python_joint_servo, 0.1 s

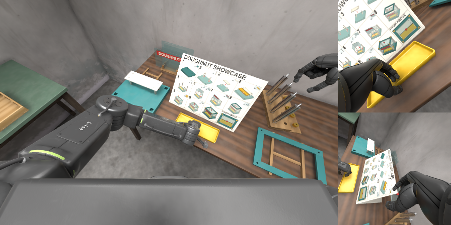R joints 113 101 -91 119 101 -74 -6, 392 -408 389, 0 0 -100, 91 42 0, 18, tips 12 18 105, 13 61 106, 5 36 62, -8 33 55, -18 33 50. L joints 61 1 -113 91 19 -64 89, 388 -137 25, 0 0 -100, -88 48 0, 17, tips 13 -25 105, 20 -54 106, 5 -54 105, -8 -34 56, -18 -33 50. Torso joints 792. Base. Head 0 58. Camera 121 -3 667, 52 0 -85, 0 -100 0
right.servo_j([1.972, 1.769, -1.588, 2.071, 1.755, -1.291, -0.108])
right.gripper.move(0.018)
right.move_thumb(0.012, 0.018, 0.105)
right.move_index(0.013, 0.061, 0.106)
right.move_middle(0.005, 0.036, 0.062)
right.move_ring(-0.008, 0.033, 0.055)
right.move_little(-0.018, 0.033, 0.050)
left.servo_j([1.072, 0.023, -1.966, 1.594, 0.330, -1.123, 1.551])
left.gripper.move(0.017)
left.move_thumb(0.013, -0.025, 0.105)
left.move_index(0.020, -0.054, 0.106)
left.move_middle(0.005, -0.054, 0.105)
left.move_ring(-0.008, -0.034, 0.056)
left.move_little(-0.018, -0.033, 0.050)
torso.move(0.792)
base.move(0.000, 0.000, 0.000)
head.move(0.000, 1.018)

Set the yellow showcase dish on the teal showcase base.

right.move_index(0.013, 0.060, 0.106)
right.move_little(-0.018, 0.033, 0.049)
left.servo_j([1.051, 0.020, -1.972, 1.567, 0.310, -1.106, 1.555])
left.gripper.move(0.016)
left.move_thumb(0.013, -0.025, 0.104)
left.move_index(0.020, -0.054, 0.105)
left.move_ring(-0.009, -0.034, 0.055)
